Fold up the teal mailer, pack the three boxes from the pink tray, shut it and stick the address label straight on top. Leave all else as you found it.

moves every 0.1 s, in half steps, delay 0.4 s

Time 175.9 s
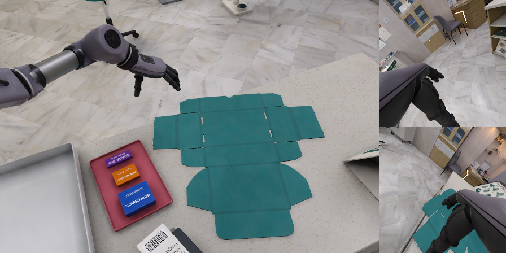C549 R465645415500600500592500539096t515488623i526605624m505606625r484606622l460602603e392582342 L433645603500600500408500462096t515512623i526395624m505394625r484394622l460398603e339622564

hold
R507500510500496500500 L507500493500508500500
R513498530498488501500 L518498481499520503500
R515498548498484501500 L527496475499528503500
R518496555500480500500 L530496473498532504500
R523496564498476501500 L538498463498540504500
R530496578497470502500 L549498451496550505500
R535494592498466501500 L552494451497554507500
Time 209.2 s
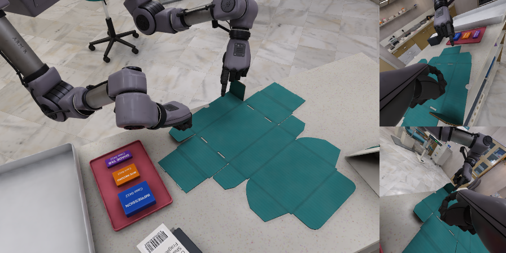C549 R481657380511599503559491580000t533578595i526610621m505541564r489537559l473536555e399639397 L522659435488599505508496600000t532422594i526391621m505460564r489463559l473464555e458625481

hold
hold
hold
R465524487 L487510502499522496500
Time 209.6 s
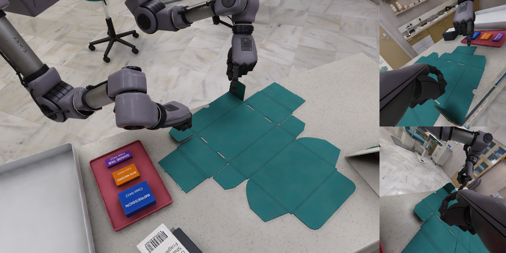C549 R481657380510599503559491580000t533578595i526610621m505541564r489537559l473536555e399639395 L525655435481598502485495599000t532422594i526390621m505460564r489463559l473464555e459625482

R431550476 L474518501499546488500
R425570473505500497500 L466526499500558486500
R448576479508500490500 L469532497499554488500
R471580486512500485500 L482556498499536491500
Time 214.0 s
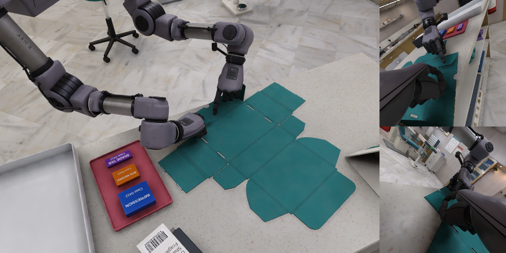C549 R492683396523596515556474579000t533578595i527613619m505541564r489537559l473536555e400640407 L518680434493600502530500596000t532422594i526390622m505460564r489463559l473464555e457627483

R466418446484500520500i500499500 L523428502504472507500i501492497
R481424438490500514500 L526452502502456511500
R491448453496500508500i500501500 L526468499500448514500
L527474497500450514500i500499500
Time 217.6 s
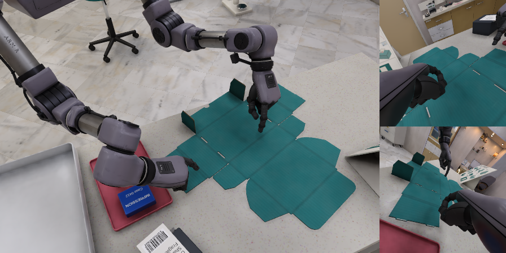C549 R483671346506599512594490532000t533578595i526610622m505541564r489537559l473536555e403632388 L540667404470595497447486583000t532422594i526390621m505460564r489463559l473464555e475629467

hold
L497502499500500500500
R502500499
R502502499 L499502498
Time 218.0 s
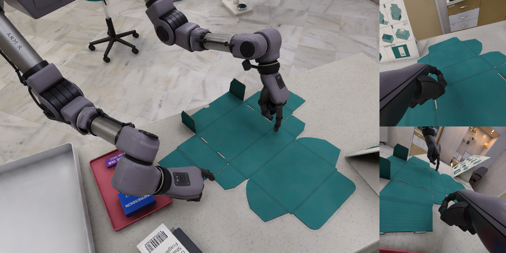C549 R490675344506599515597490521000t533578595i526610622m505541564r489537559l473536555e408629386 L547671406468594493430482569000t532422594i526390621m505460564r489463559l473464555e477628468

R497520502497500502500 L491522497
R493536507494502506500 L483546497
R494540509 L486550500
R500532507 L496536501
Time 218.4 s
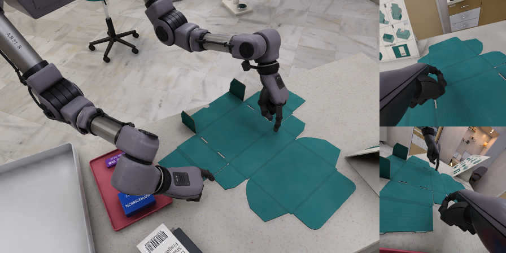C549 R490675344507599515597490521000t533578595i526610622m505541564r489537559l473536555e408629387 L546671406468594493430482569000t532422594i526390621m505460564r489463559l473464555e476628468

R509516506498500501500 L500524500
R514506510 L495524503
R513504516
R512502514 Li501494498
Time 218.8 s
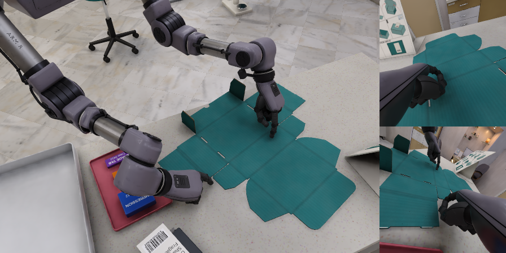C549 R489682346504599512598494521000t533578595i526610622m505541564r489537559l473536555e408630388 L545678405469595491430484569000t532422594i526392622m505460564r489463559l473464555e474629468

R508490512503500501500 Li501493498
R505478511503498498500 Li501492497
R505468511505498497500
R511464512506498494500i501505498 Li501492497
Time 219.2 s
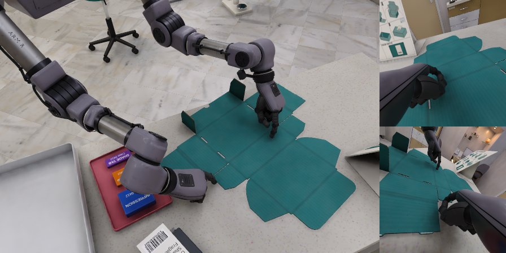C549 R492682347504599512598493520000t533578595i526608622m505541564r489537559l473536555e410629390 L545678404471595489430486570000t532422594i526394623m505460564r489463559l473464555e474630469

R514466514507500493500 Li501491497
R512474514507500493500i501508497
R492496496503498498500i501509497 Li501494497
R469522475500498500500i500502499 Li500498499
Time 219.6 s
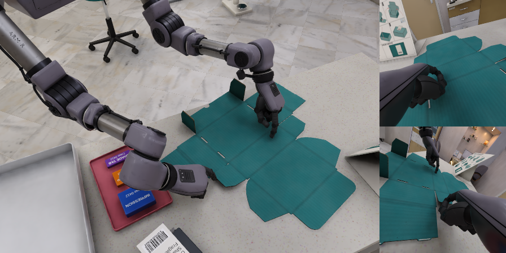C549 R493677348507599514597490520000t533578595i526603624m505541564r489537559l473536555e410629390 L545678405471595489430487570000t532422594i526393622m505460564r489463559l473464555e473630469

R469552475508500490500i500499500
R482572488517500482500i500498501
R496554498517500482500 Li500501500
R508522504512500485500 Li500501500
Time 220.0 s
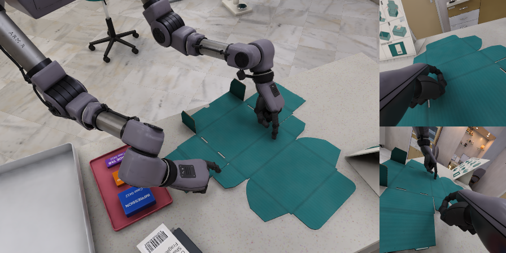C549 R493675349509598517597487520000t533578595i527612621m505541564r489537559l473536555e409630390 L545679405471595489430486570000t532422594i527385619m505460564r489463559l473464555e473630469

R515508512508500487500 Li500502501
R517504515506502491500
R517494518
R518484519i500504498 Li500503501
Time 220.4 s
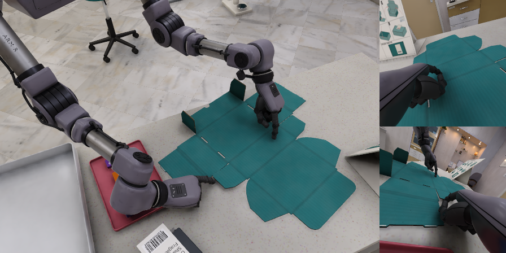C549 R491686347520594526595475519000t533578595i527611621m505541564r489537559l473536555e404630384 L545679405471595489430486570000t532422594i527385619m505460564r489463559l473464555e473630469

R516472516498498504500i500503498
R516464513496498508500i501505498 Li500505502
R519460518491500511500i500504498 Li500504502
R522460519488500515500i500504499
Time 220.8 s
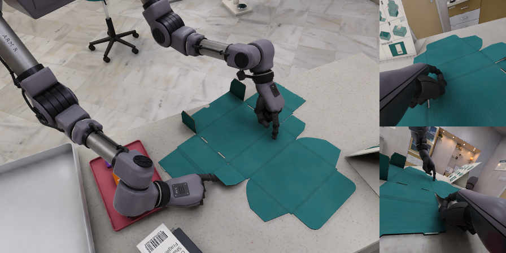C549 R495684350525592530594469517000t533578595i526607622m505541564r489537559l473536555e405630384 L545679405471595489430486570000t532422594i527385619m505460564r489463559l473464555e473630469

R527458523485498517500i500503499 Li499505502
R535458527485496517500 Li499507503
R540470531487494513500
R540486531491496508500 Li499508503
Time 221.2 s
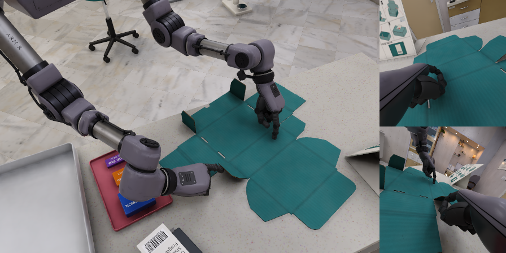C549 R498678352520595525595475518000t533578595i526610621m505541564r489537559l473536555e407630387 L545679404471595489430486570000t532422594i527386620m505460564r489463559l473464555e474630469

R535510532499498498500 Li499508503
R534528533506500491500i500501500 Li499508503
R530540531508500490500 Li499508503
R528544527508500490500 Li499509503
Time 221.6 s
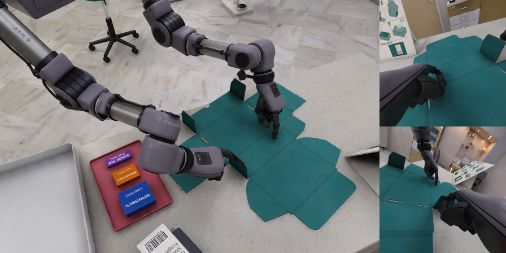C549 R506671358509598516596487523000t533578595i527611621m505541564r489537559l473536555e418625395 L545679404471595489430486570000t532422594i527387620m505460564r489463559l473464555e474630469

R522550522
R514548514 L494514509i499510503
R507532510i500499500 L505490518
L524466532i499511504
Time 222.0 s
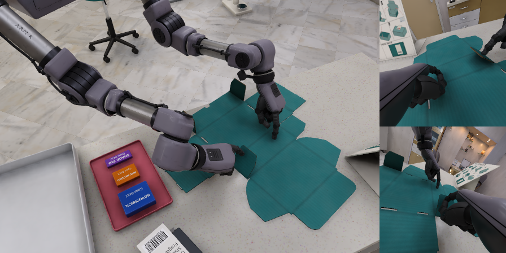C549 R514678365515596521595480523000t533578595i527612621m505541564r489537559l473536555e421623395 L545679404471595489430486570000t532422594i527388621m505460564r489463559l473464555e474630469

Ri500497501 L548464547i500504501
L568476556i501495499
L572488561i501493498
Ri500496502 L572490561i501494498
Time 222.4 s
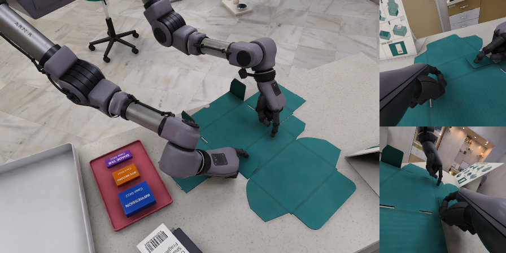C549 R516684366518596522595477522000t533578595i527614620m505541564r489537559l473536555e423620393 L547676407469595492430483569000t532422594i526397623m505460564r489463559l473464555e476629470

Ri500496502 L572492561
Ri499495502 L565492555
Ri499494503 L542494537
Ri499493503 L514498514
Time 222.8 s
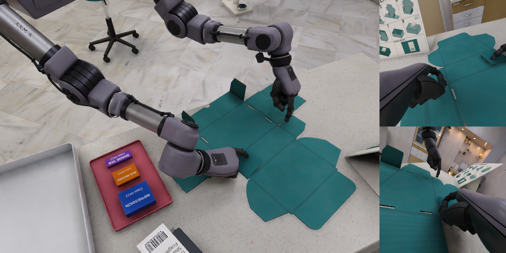C549 R516684366518596522595477522000t533578595i527613620m505541564r489537559l473536555e423620393 L562672419468594493430482569000t532422594i526391622m505460564r489463559l473464555e488623476

hold
Ri499494502
hold
hold
